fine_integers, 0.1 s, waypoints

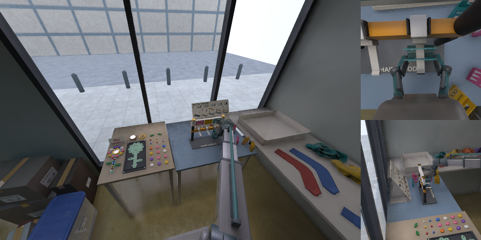R 760 -351 50, 47 0 -88, -1 -100 -1, 61. Base. Camera 40 151 823, 78 -17 -60, -22 -98 0
75983,-35103,4995,-30452,213,-7584,6118,0,0,0

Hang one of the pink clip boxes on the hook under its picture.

74748,-35134,6293,-30504,113,-7582,6120,28,17,-1
